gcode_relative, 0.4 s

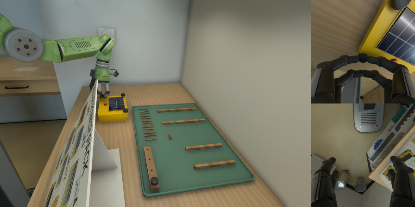R 377 -92 1058, 0 0 -100, 0 100 0, 126, tips 18 -74 147, 18 74 147, -18 74 147, -18 -74 147. L 48 532 849, -3 -25 -97, 99 -14 1, 15, tips 18 15 130, 18 -16 130, -18 -6 130, -18 6 130. Base. Camera 744 175 1237, -58 66 -49, 73 68 5

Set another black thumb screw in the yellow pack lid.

T1 G91 G1 X-0.3 Y0.0 Z0.1
T2 G91 G1 X-4.2 Y0.8 Z-0.1 A0.1 B0.0 C-15.5 S0.4
